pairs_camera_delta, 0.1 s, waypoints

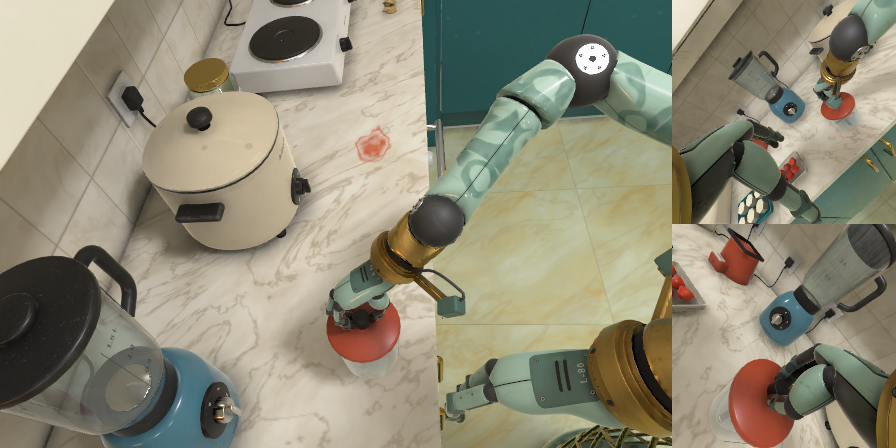R 35 128 625, 13 59 79, -98 17 3, 17, tips 12 25 104, 17 55 105, 3 55 105. L 153 152 388, 18 58 79, 98 -4 -19, 81, tips 13 10 103, 18 -89 104, 3 -89 105. Camera 702, -18 -58 -79

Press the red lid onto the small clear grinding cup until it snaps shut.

R: position x=+0 y=+0 z=-1 rotation rx=-0.1 ry=+0.2 rz=+0.3 grip=-15 thumb thumb_x=+1 thumb_y=+13 thumb_z=-5 index index_x=-1 index_y=-10 index_z=-3 middle middle_x=+0 middle_y=-4 middle_z=-1 | L: position x=+0 y=+0 z=+0 rotation rx=+0.0 ry=+0.0 rz=+0.0
